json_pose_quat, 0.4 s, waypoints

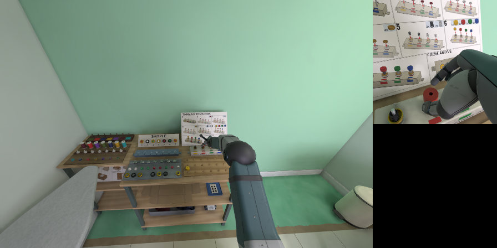R 817 104 100, 34 50 -79, 83 -55 0, 19, tips 10 24 124, 16 72 126, 6 44 64. Camera 29 180 764, 85 7 -52, 8 -100 0
{"arm": {"position": [0.817, 0.104, 0.100], "rotation": [0.150, -0.835, -0.448, -0.283], "gripper": 0.019, "thumb": [0.010, 0.024, 0.124], "index": [0.016, 0.072, 0.126], "middle": [0.006, 0.044, 0.064]}}

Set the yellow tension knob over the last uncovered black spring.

{"arm": {"position": [0.813, 0.107, 0.121], "rotation": [0.126, -0.824, -0.513, -0.204], "gripper": 0.029, "thumb": [0.015, 0.016, 0.124], "index": [0.015, 0.077, 0.125], "middle": [0.006, 0.043, 0.074]}}
